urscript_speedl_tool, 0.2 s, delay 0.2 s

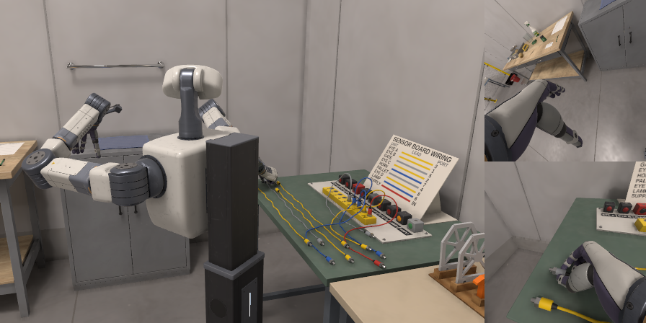R 121 697 1983, -14 79 60, 97 0 24, 2, tips 17 34 124, 16 58 125, 6 44 71, -10 40 63, -21 39 56. L -591 432 1554, 0 100 0, 80 0 -59, 96, tips 15 12 123, 21 -106 124, 4 -106 125, -13 -107 122, -28 -104 102. Base. Camera 710, 0 29 96, 100 0 0

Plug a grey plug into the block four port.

speedl(in_tool([0.048, 0.011, -0.085, 0.00, -0.10, 0.00]), a=5) # right
rq_move(255) # right
set_thumb([0.001, -0.010, 0.005]) # right
set_index([-0.002, 0.012, 0.006]) # right
set_middle([0.000, 0.001, -0.013]) # right
set_ring([0.000, 0.001, -0.009]) # right
set_little([-0.002, -0.001, -0.008]) # right
speedl(in_tool([0.000, 0.000, 0.000, 0.00, 0.00, 0.00]), a=5) # left
rq_move(0) # left
set_thumb([0.000, 0.000, 0.000]) # left
set_index([0.000, 0.000, 0.000]) # left
set_middle([0.000, 0.000, 0.000]) # left
set_ring([0.000, 0.000, 0.000]) # left
set_little([0.000, 0.000, 0.000]) # left
set_base([0.000, 0.000, 0.00])
